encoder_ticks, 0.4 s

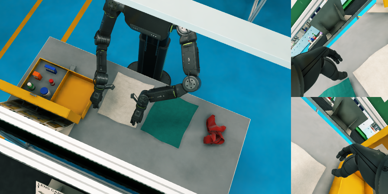R joints 16 13 -28 92 1 -67 30, 539 -128 137, 1 0 -100, 100 0 1, 34, tips 12 16 105, 20 63 106, 5 62 105, -9 34 55, -18 33 50. L joints 64 35 -103 92 23 -54 87, 539 128 136, 0 0 -100, -100 1 0, 34, tips 13 -16 105, 20 -63 105, 5 -63 106, -8 -34 55, -18 -33 50. Torso joints 916. Base. Camera 1054 310 1894, -36 -10 -93, -40 92 6
2225,2200,1734,3096,2061,1291,2389,34,12,16,105,20,63,106,5,62,105,-9,34,55,-18,33,50,2776,2447,874,3093,2312,1431,3041,34,13,-16,105,20,-63,105,5,-63,106,-8,-34,55,-18,-33,50,916,0,0,2048

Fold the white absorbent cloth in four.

2233,2183,1713,2976,2041,1396,2411,28,12,19,105,20,60,106,5,60,105,-9,34,55,-18,33,49,2714,2405,872,2995,2257,1479,3067,20,13,-24,103,20,-59,105,5,-59,105,-8,-34,55,-18,-33,50,916,0,0,2048
